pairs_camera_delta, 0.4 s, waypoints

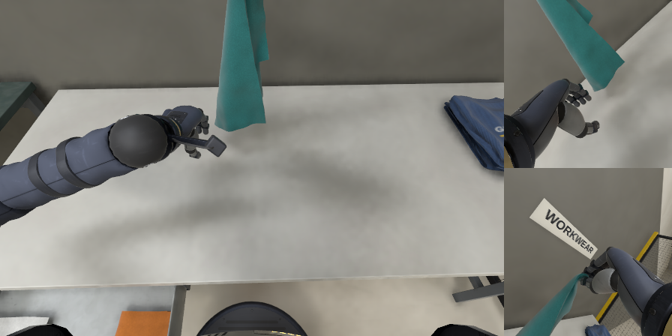R 1 -415 327, 35 -17 92, 30 -91 -29, 0, tips 16 40 125, 21 55 127, 4 50 127, -12 47 121, -28 49 109. L -120 -61 548, 4 36 93, -14 92 -36, 47, tips 15 -16 124, 21 -78 126, 4 -78 125, -13 -79 122, -28 -80 109. Base. Head 0 54. Camera 1409, 0 -59 -81

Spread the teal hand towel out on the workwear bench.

R: position x=+1 y=+0 z=+0 rotation rx=+0.2 ry=+0.3 rz=+0.6 thumb thumb_x=+5 thumb_y=+40 thumb_z=-23 index index_x=-2 index_y=-26 index_z=-12 middle middle_x=+1 middle_y=-14 middle_z=-8 ring ring_x=+0 ring_y=+0 ring_z=+0 little little_x=+0 little_y=+1 little_z=+0 | L: position x=+0 y=+0 z=+0 grip=-1 thumb thumb_x=+0 thumb_y=+0 thumb_z=+0 index index_x=+0 index_y=+0 index_z=+0 middle middle_x=+0 middle_y=+0 middle_z=+0 ring ring_x=+0 ring_y=+0 ring_z=+0 little little_x=+0 little_y=+0 little_z=+0 | base forward=+0 left=+0 turn_left=+0.0 | head pan=+0.0 tilt=-19.1
